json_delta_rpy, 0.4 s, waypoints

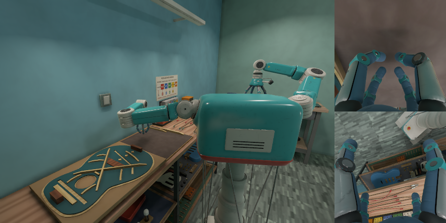R 371 -195 346, 0 0 -100, 0 100 0, 126, tips 0 -73 123, 72 0 123, 0 72 123, -72 0 123. L 281 601 84, 0 0 -100, 94 33 0, 26, tips 0 20 124, 19 0 123, 0 -20 124, -20 0 123. Base. Camera -768 256 556, 95 14 -28, 14 -99 -2

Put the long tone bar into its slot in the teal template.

{"right": {"position": {"x": 0.2, "y": -0.1, "z": 0.0}, "rotation": {"roll": 0.0, "pitch": 0.1, "yaw": 0.0}}, "left": {"position": {"x": 146.7, "y": -20.9, "z": -10.5}, "rotation": {"roll": -0.1, "pitch": 0.0, "yaw": 0.0}, "thumb": {"thumb_x": 0.0, "thumb_y": 0.1, "thumb_z": 0.0}, "index": {"index_x": -0.1, "index_y": 0.0, "index_z": 0.0}, "middle": {"middle_x": 0.0, "middle_y": -0.1, "middle_z": 0.0}, "ring": {"ring_x": -0.1, "ring_y": 0.0, "ring_z": 0.0}}, "base": {"forward": 0.2, "left": 0.0, "turn_left": 0.0}}
